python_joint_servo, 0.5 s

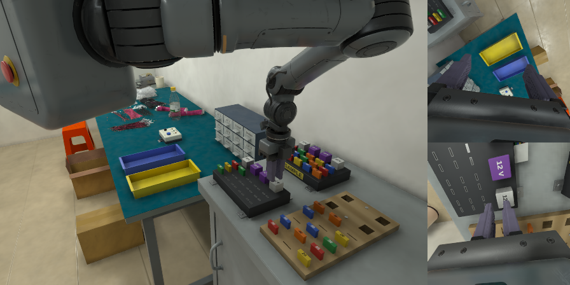R joints 92 48 -123 108 -59 -8 -98, 421 -277 97, 0 0 -100, 91 -42 0, 18. L joints 149 41 -121 138 -65 37 -152, 320 184 415, 0 0 -100, -42 91 0, 94. Torso joints 723. Base. Camera -226 -577 550, 69 57 -44, 62 -78 -3
right.servo_j([1.609, 0.840, -2.148, 1.877, -1.036, -0.133, -1.713])
right.gripper.move(0.018)
left.servo_j([2.605, 0.720, -2.112, 2.416, -1.137, 0.639, -2.648])
left.gripper.move(0.094)
torso.move(0.723)
base.move(0.000, 0.000, 0.000)

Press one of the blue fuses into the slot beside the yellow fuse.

right.servo_j([1.559, 1.104, -2.136, 1.827, -1.011, -0.144, -2.022])
left.servo_j([2.605, 0.720, -2.113, 2.416, -1.138, 0.638, -2.649])
